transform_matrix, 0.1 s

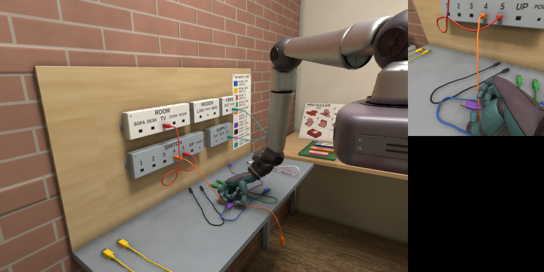R 494 -83 830, -7 56 -83, 99 12 0, 16, tips 17 25 106, 17 69 107, 6 43 74, -10 40 66, -21 39 60. Base. Camera 80 568 1278, 61 -76 -24, -79 -62 -4
matrix: -0.104 0.992 -0.068 0.494 0.822 0.124 0.555 -0.083 0.559 0.002 -0.829 0.830; gripper: 0.016; thumb: 0.017 0.025 0.106; index: 0.017 0.069 0.107; middle: 0.006 0.043 0.074; ring: -0.010 0.040 0.066; little: -0.021 0.039 0.060
base: 0.000 0.000 0.000

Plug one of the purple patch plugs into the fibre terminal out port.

matrix: -0.105 0.992 -0.068 0.486 0.823 0.125 0.554 -0.084 0.558 0.002 -0.830 0.827; thumb: 0.016 0.025 0.106; little: -0.021 0.039 0.059
